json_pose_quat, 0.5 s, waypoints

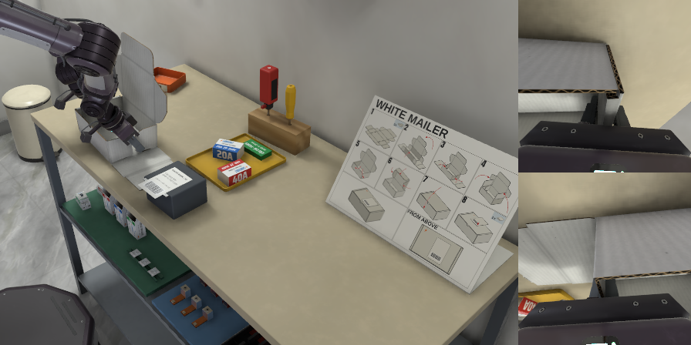R 488 -111 24, 49 -1 -87, 2 100 0, 2. L 494 120 23, 42 10 -90, 2 99 12, 24. Base. Camera -86 -1375 886, 52 63 -58, 78 -63 1
{"right": {"position": [0.488, -0.111, 0.024], "rotation": [0.255, 0.011, 0.967, -0.002], "gripper": 0.002}, "left": {"position": [0.494, 0.120, 0.023], "rotation": [0.216, 0.022, 0.975, 0.055], "gripper": 0.024}, "base": [0.000, 0.000, 0.000]}

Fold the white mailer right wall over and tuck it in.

{"right": {"position": [0.483, -0.111, 0.017], "rotation": [0.214, 0.012, 0.977, -0.003], "gripper": 0.000}, "left": {"position": [0.492, 0.121, 0.016], "rotation": [0.224, 0.021, 0.973, 0.059]}}
